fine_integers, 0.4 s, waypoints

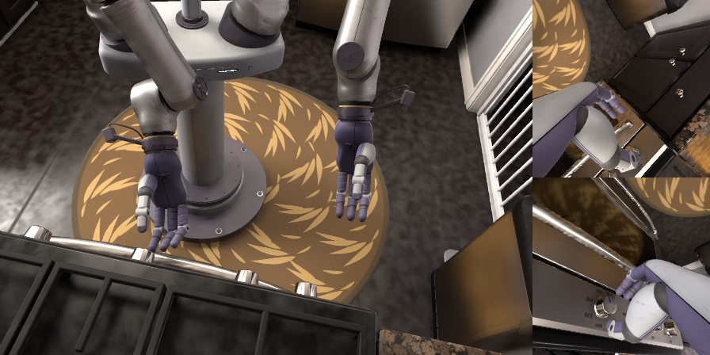R 625 -111 851, 98 -19 10, 15 26 -95, 47, tips 17 22 136, 25 84 138, 6 86 137, -15 84 134. L 631 255 896, 94 -33 -12, 3 -28 96, 72, tips 16 -7 137, 27 -95 138, 5 -96 138, -16 -96 134. Camera 947 -18 1497, -54 16 -83, 16 98 9
62489,-11053,85082,-8223,13537,-11779,4655,1679,2160,13628,2543,8371,13800,550,8558,13748,-1478,8445,13405,63053,25490,89560,16085,8591,10894,7160,1600,-731,13671,2651,-9514,13768,550,-9568,13774,-1583,-9601,13397

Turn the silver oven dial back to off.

65320,-12247,84218,-7721,13688,-11477,3632,1682,2491,13717,2515,7580,13797,550,7858,13746,-1352,7561,13405,63055,25491,89564,16085,8589,10893,7168,1606,-728,13671,2683,-9588,13768,550,-9591,13776,-1617,-9576,13394
